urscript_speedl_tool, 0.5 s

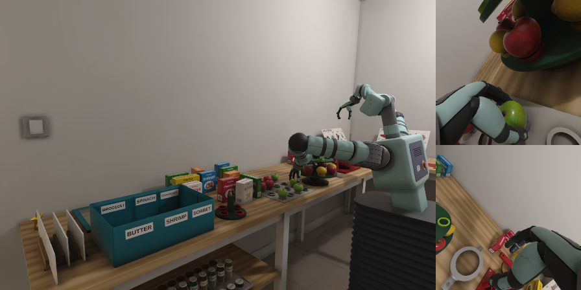R 843 67 1724, 0 100 0, -65 0 76, 51, tips 12 7 104, 18 71 105, 4 71 105. L 464 443 1489, 0 100 0, 19 0 -98, 45, tips 13 -9 105, 18 -66 105, 4 -67 105. Base. Camera 479, 0 15 99, 100 -1 0

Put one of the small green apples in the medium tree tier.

speedl(in_tool([0.000, 0.000, 0.000, 0.00, 0.00, 0.00]), a=5) # right
rq_move(92) # right
set_thumb([0.000, 0.000, 0.000]) # right
set_index([0.000, 0.000, 0.000]) # right
set_middle([0.000, 0.000, 0.000]) # right
speedl(in_tool([0.001, 0.000, -0.058, 0.00, 0.00, 0.00]), a=5) # left
rq_move(159) # left
set_thumb([0.000, 0.000, 0.000]) # left
set_index([-0.001, 0.002, 0.000]) # left
set_middle([0.000, 0.000, 0.000]) # left
set_base([0.000, 0.000, 0.000])
